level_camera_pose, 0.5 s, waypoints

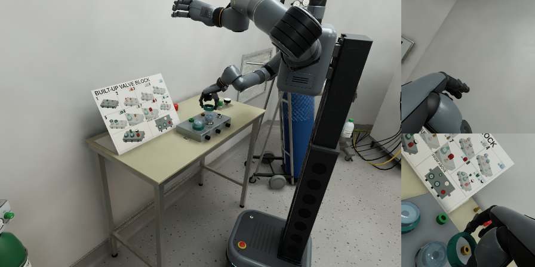R 71 512 1288, 3 99 14, -92 -3 39, 35, tips 16 11 124, 27 79 125, 6 45 63, -13 42 57. L -38 54 1099, -43 21 88, 88 32 35, 96, tips 17 13 122, 29 -106 123, 6 -107 125, -18 -107 121. Base. Camera 1493, 2 47 88, 100 -5 0
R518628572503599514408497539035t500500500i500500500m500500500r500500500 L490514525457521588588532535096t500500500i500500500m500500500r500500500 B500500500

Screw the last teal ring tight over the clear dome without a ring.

R518632565503599514408497539019t502513499i499487498m500500501 L490513525
